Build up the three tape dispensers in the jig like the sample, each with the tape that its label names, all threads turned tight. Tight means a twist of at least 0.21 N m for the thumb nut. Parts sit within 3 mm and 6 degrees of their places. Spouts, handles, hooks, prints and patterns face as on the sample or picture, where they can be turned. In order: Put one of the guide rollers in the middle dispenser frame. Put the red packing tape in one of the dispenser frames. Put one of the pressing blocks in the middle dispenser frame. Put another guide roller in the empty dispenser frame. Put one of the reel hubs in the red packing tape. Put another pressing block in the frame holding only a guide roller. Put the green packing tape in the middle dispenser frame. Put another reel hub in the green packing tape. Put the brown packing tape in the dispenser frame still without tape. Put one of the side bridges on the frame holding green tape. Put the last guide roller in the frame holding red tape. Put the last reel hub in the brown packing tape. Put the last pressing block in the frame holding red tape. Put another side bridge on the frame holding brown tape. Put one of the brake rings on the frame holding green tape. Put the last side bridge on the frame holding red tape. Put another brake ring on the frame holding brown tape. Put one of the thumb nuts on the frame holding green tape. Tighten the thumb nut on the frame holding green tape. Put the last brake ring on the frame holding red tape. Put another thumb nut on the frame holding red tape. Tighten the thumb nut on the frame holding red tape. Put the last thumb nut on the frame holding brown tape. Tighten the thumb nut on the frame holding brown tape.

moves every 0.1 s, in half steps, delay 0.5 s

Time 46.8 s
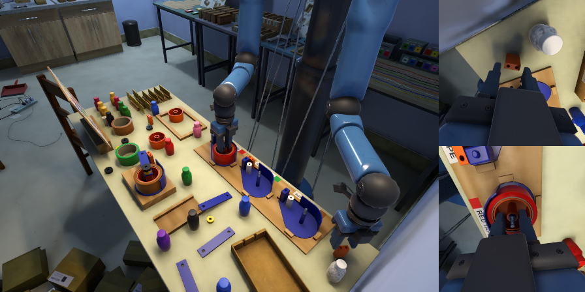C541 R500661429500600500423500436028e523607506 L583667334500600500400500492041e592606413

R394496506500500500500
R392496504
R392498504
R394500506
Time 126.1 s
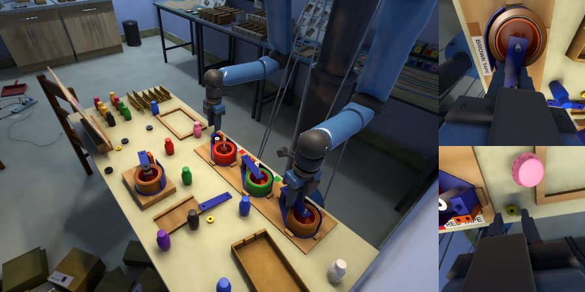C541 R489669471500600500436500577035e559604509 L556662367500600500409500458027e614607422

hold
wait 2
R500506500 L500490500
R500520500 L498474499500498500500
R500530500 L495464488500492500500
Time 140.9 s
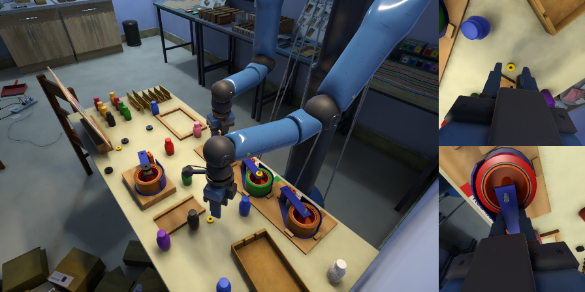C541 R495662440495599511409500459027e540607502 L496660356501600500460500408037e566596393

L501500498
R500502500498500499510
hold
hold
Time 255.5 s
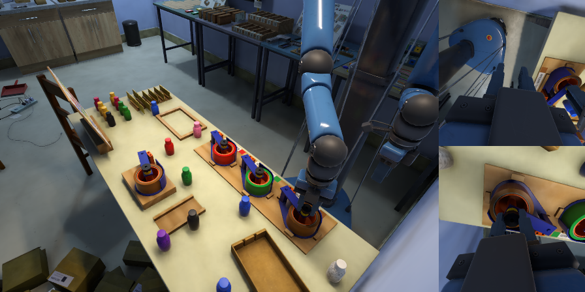C541 R561657356500600500415500553027e569581433 L616640374500600500423500436029e661604436

R497502500502600501500
R497500500500600500500
R497500500500602500500
R497500500500602500500
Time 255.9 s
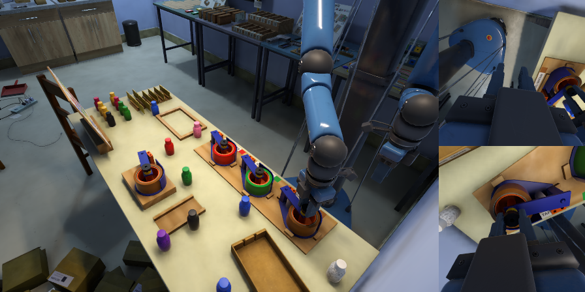C541 R561657356501600500477500597027e569581433 L616640374500600500423500436029e661604436

R500502500499600502500
R500502500502600501500
R499500502500594500510
R499500502500558500500
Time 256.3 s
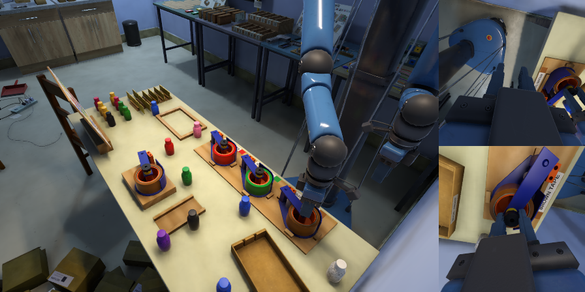C541 R561657356501600500551500586027e569581433 L616640374500600500423500436029e661604436

R500500500500520500500
hold
hold
hold
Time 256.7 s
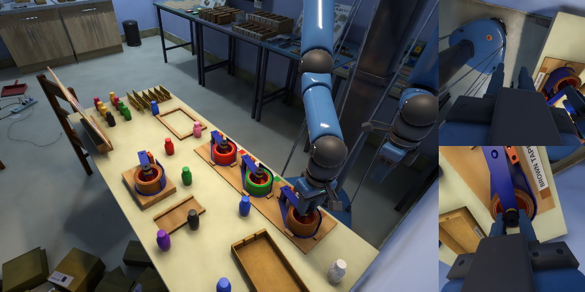C541 R561658355500600500594500535027e569580433 L616640374500600500423500436029e661604436

hold
R500500500500458500500
R500500500500414500500
R500500500500400500500
R500500500500400500500
R500498500500398500500
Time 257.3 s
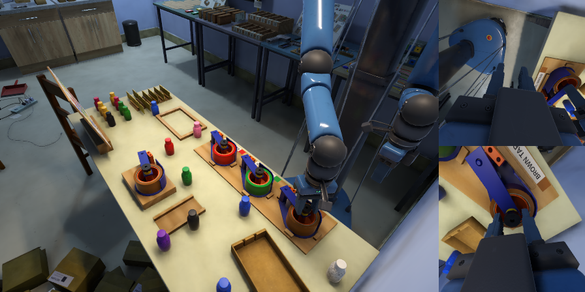C541 R561658356500600500600500510037e569581433 L616640374500600500423500436029e661604436

R500498500500398500500
R500500500500400500500
R499500502500400500500
R500500500500400500500
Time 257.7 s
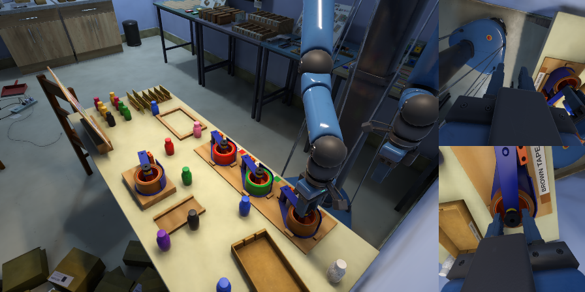C541 R561658355500600500587500549037e569581433 L616640374500600500423500436029e661604436

R500500500500400500500
R502498501500398500500
R502498501500398500500
R500500500500400500500
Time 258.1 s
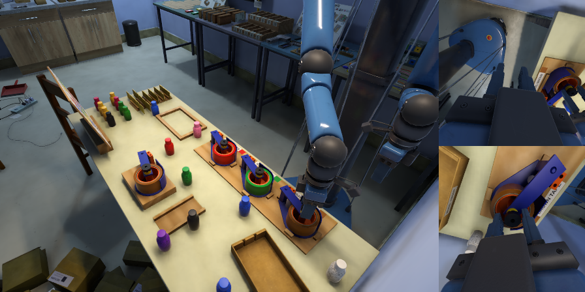C541 R561658355500600500519500598037e569580433 L616640374500600500423500436029e661604436

R500500500500400500500
R500500500500400500500
R499500502500400500500
R499500502500400500500
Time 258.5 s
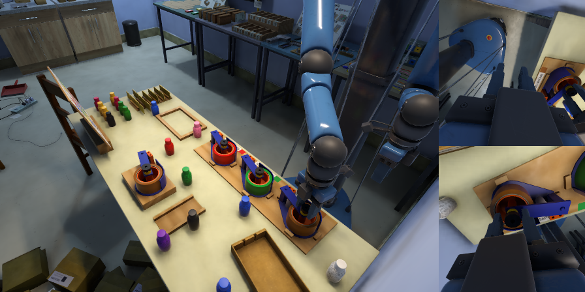C541 R561658356500600500445500583037e569581433 L616640374500600500423500436029e661604436

R500500500500398500500
R500498500500398500500
R500498500500400500500
R500500500500400500500
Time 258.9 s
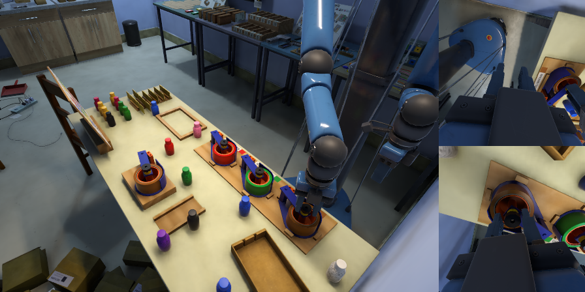C541 R561658355500600500402500521037e569581433 L616640374500600500423500436029e661604436

R500500500500398500500
R500500500500400500500
R500500500500400500500
R500498500500400500500
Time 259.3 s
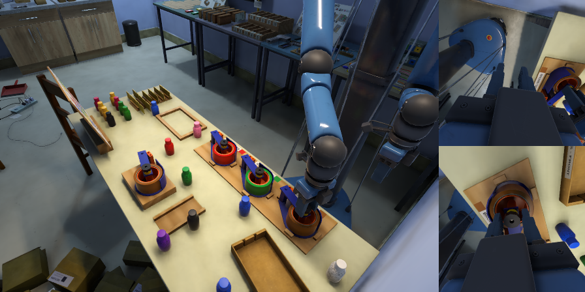C541 R561658356500600500415500447037e569581433 L616640374500600500423500436029e661604436

R502498501500398500500
R502500501500398500500
R500500500500406500500
R500500500498442499500
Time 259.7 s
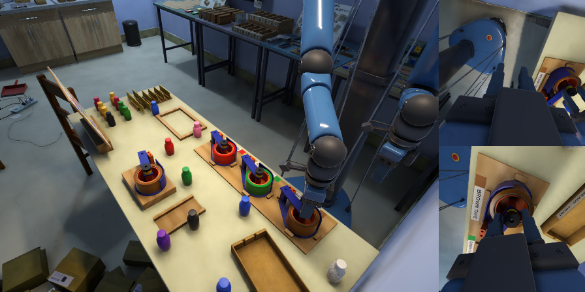C541 R561658356500600500476500403037e569580433 L616640374500600500423500436029e661604436

hold
R500500500500498500500
R500498500500500500463
hold
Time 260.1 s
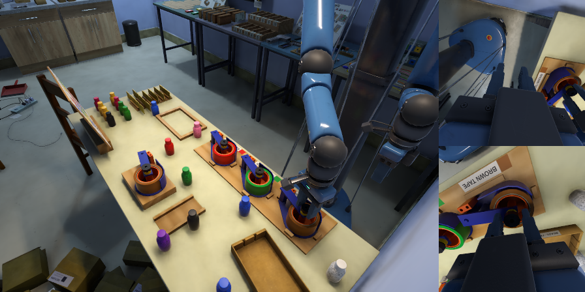C541 R561658356500600501551500414037e569580433 L616640374500600500423500436029e661604436

hold
hold
hold
hold
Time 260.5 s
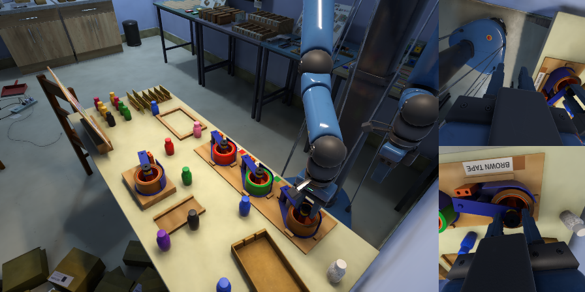C541 R561658356500600500571500430037e569580433 L616640374500600500423500436029e661604436

R500500500500544500500
R500500500500586500500
R500500500500600500500
R500500500502600501500
R500500500502600501500
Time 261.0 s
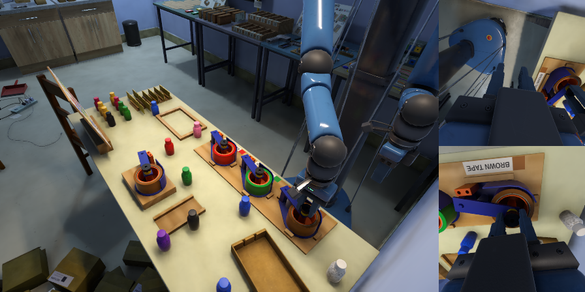C541 R561658356500600500571500430028e569581433 L616640374500600500423500436029e661604436

R500500500500600500500
R500500500500602500500
R500500500502602501500
R500500500500600500500
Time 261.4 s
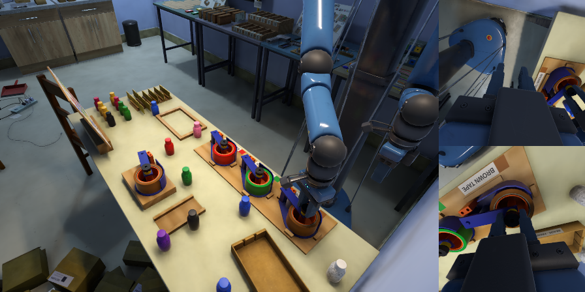C541 R561658356500600500527500404028e569581433 L616640374500600500423500436029e661604436

R499500502500600500500
R499500502500602500500
R500500500500602500500
R500500500500600500500
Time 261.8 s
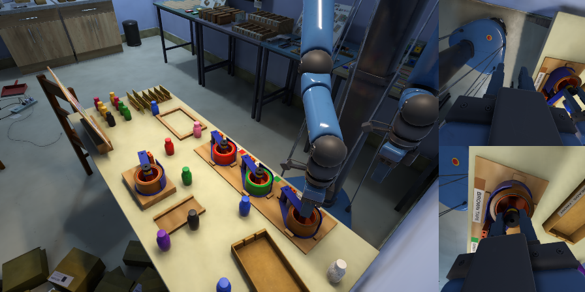C541 R561658356500600500461500408028e569581433 L616640374500600500423500436029e661604436

R500500500500600500500
R498500499501602498500
R498500499500602500500
R499500502500600500500
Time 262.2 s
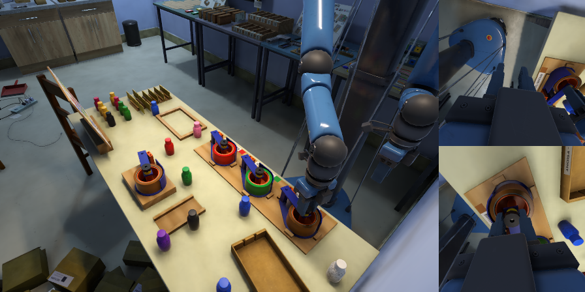C541 R561658356500600500405500470028e570581433 L616640374500600500423500436029e661604436

R499500502500600500500
R498500499500602500500
R500500500500602500500
R500500500500600500500
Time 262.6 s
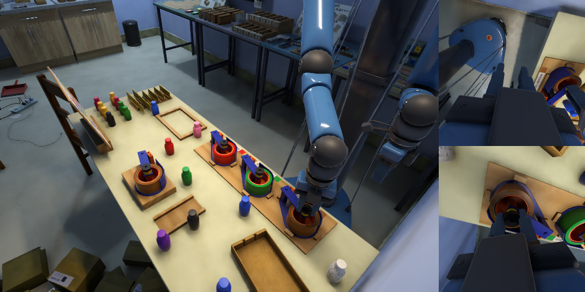C541 R561658356500600500411500545028e569580433 L616640374500600500423500436029e661604436

R500500500500600500500
R500500500500600500500
R499500502500600500500
R499500502500602500500
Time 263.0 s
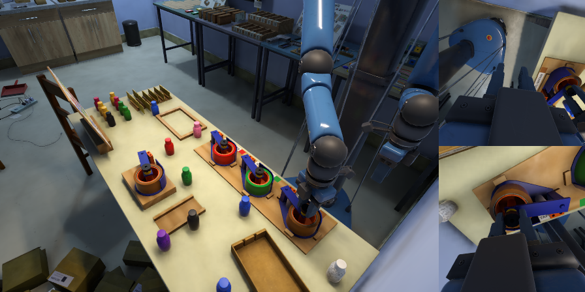C541 R561658356500600500468500595028e569580433 L616640374500600500423500436029e661604436

R499500502500602500500
R500500500500600500500
R500500500500594500510
R500500500499558502500
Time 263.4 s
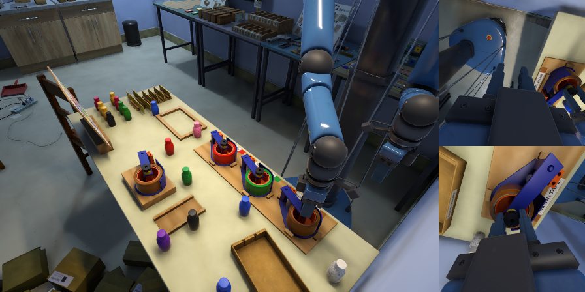C541 R561658356500600500533500594028e569580433 L616640374500600500423500436029e661604436

R500500500500520500500
R500500500500504500500
hold
R500500500
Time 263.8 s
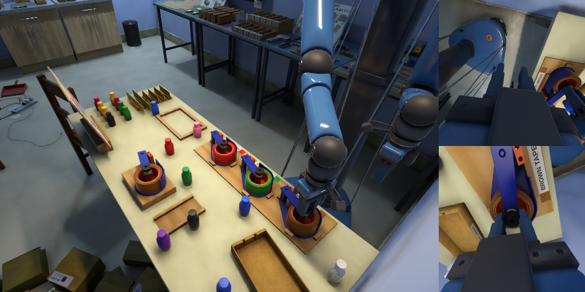C541 R561658356500600500593500535028e569580433 L616640374500600500423500436029e661604436

hold
hold
R500498500500458500500
R500500500500414500500
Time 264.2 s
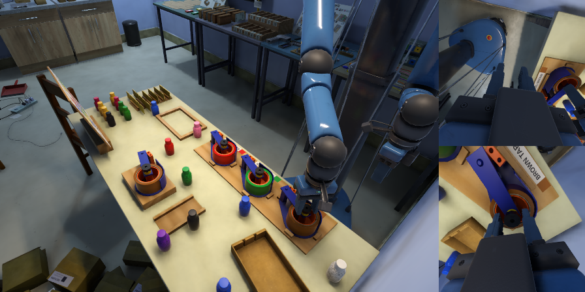C541 R561658356500600500600500510038e569580433 L616640374500600500423500436029e661604436

R500500500500400500500
R500500500500400500500
R500498500500400500500
R502500501500398500500
R502500501500398500500
R500500500500400500500
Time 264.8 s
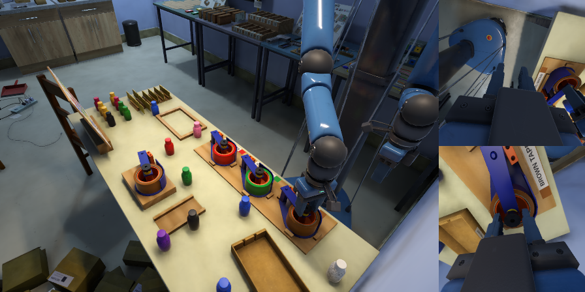C541 R561658356500600500591500541038e569580433 L616640374500600500423500436029e661604436

R500498500500400500500
R500498500501400498500
R499500502501400498500
R500500500500400500500
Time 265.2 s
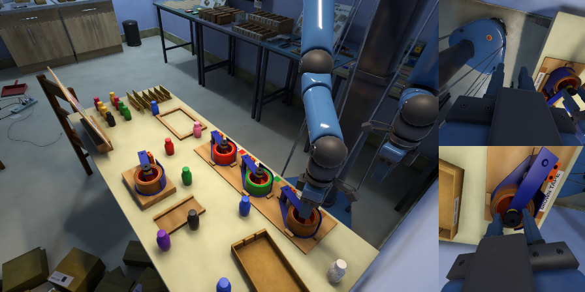C541 R561658356500600500537500593038e570581433 L616640374500600500423500436029e661604436

R500500500500398500500
R500500500500398500500
R500500500500400500500
R500500500500400500500
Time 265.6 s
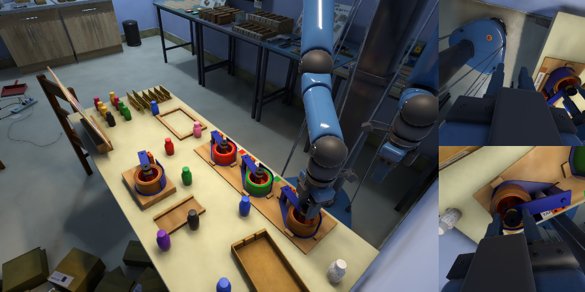C541 R561658356500600500462500592038e569580433 L616640374500600500423500436029e661604436

R500498500500398500500
R500498500500398500500
R500500500500400500500
R500500500500400500500
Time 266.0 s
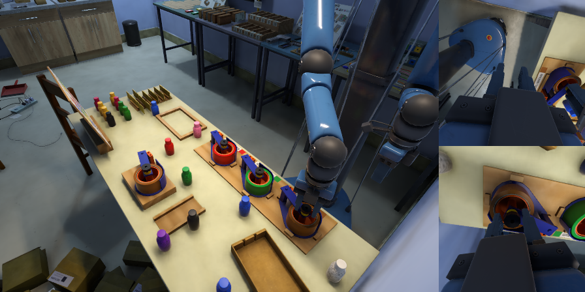C541 R561658355500600500408500539038e569580433 L616640374500600500423500436029e661604436

R500500500500400500500
R502500501500400500500
R502498501500398500500
R499498502500398500500
